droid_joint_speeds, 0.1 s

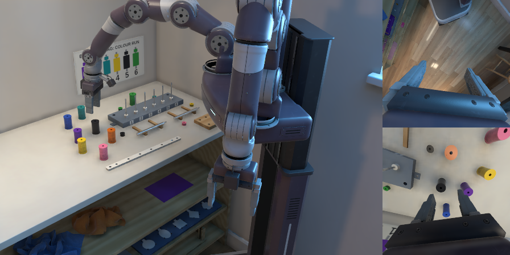R joints 25 59 20 62 0 34 0, 522 -408 931, 6 -4 -100, 43 90 -1, 54. L joints 61 13 28 129 0 11 -1, 183 403 1038, -1 -1 -100, -87 50 0, 94. Torso joints 845. Base. Camera 471 1184 1704, -19 -85 -48, -98 20 4

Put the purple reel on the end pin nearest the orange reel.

[-0.33, 0.69, -0.34, -0.72, 0.01, 0.32, -0.01, 0.42, 0.00, 0.00, 0.00, 0.00, 0.00, 0.00, 0.00, 0.00, 0.000, 0.000, 0.000, 0.00]
